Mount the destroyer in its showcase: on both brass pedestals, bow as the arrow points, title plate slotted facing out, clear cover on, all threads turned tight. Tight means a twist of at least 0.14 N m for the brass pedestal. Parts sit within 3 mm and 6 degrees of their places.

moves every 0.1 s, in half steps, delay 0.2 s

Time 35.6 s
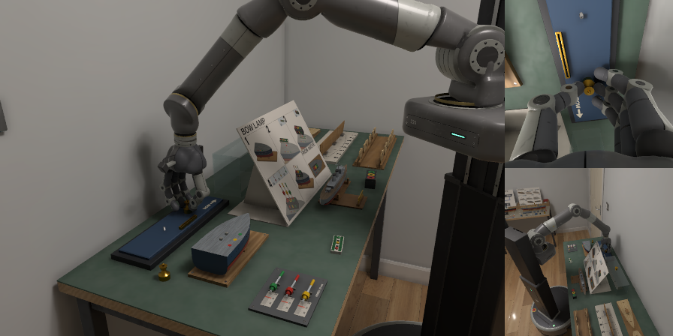C520 R450622503493600503407493536015t500480676i530518678m500518678r470518678e526488482

R500500500500394500500
R500500500500396500500
R500500500498396499500t500500501
R500500500498396499500
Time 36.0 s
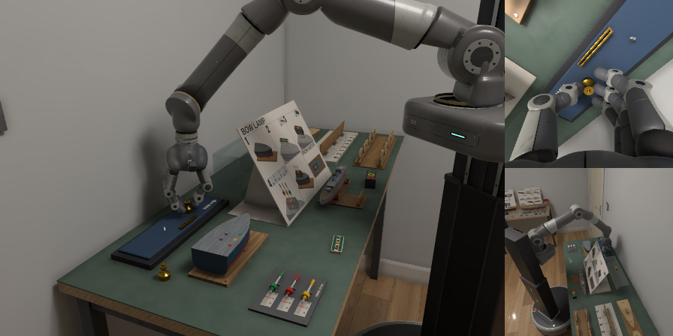C520 R450622503494600497411493456015t500480676i530518678m500518678r470518678e528489493

R500502500500396500500
R498500499500396500500
R498500499500396500500t500501500
R500502500500396500500
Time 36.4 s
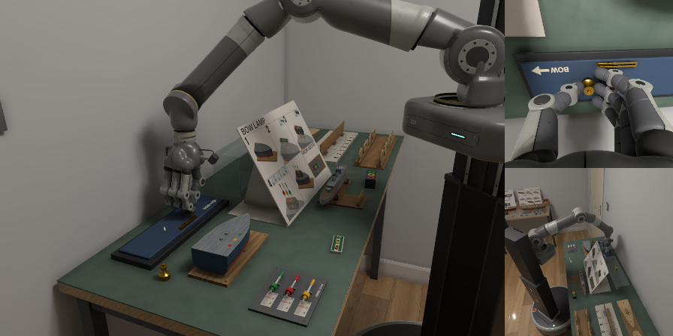C520 R450622503498600494469493405016t500480677i530518678m500518678r470518678e529493502

R500502500500396500500t500501499
R500502500500406500500
R499500497500420500500
R501500498500446500500
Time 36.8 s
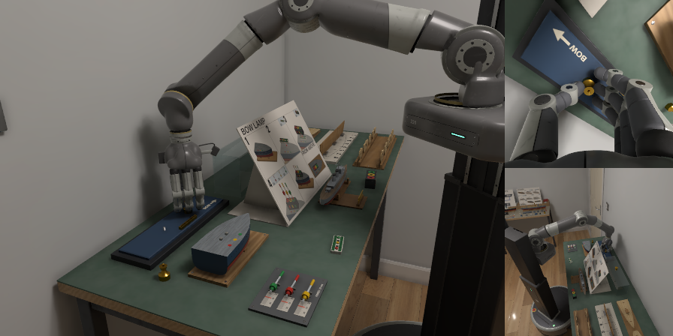C520 R450622503503600494546493411015t500480676i530518678m500518678r470518678e529497505

R500500500498476499500
hold
hold
Rt500499500
